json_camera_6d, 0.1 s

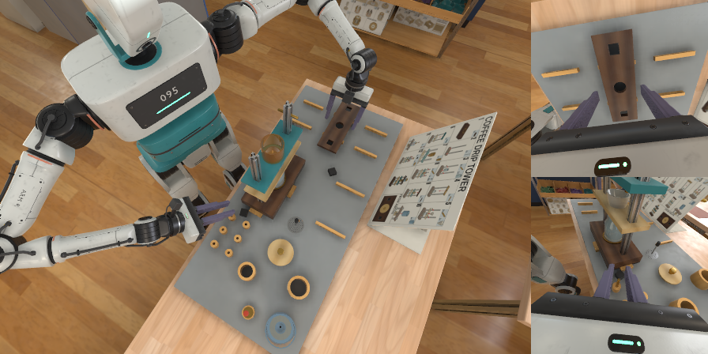R -123 103 898, 74 -15 66, 51 77 -40, 26. L 292 -219 1064, -4 53 84, 87 44 -24, 98. Base. Camera 970, -5 -40 -91
{"right": {"position": [-0.123, 0.103, 0.898], "rotation": [0.443, -0.624, -0.643, 0.505, 0.767, -0.396], "gripper": 0.026}, "left": {"position": [0.292, -0.219, 1.064], "rotation": [0.500, -0.721, 0.480, 0.865, 0.441, -0.239], "gripper": 0.098}, "base": [0.000, 0.000, 0.000]}

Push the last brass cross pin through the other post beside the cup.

{"right": {"position": [-0.123, 0.109, 0.900], "rotation": [0.466, -0.608, -0.642, 0.499, 0.780, -0.376], "gripper": 0.026}, "left": {"position": [0.292, -0.219, 1.064], "rotation": [0.501, -0.720, 0.479, 0.865, 0.441, -0.241], "gripper": 0.098}, "base": [0.000, 0.000, 0.000]}
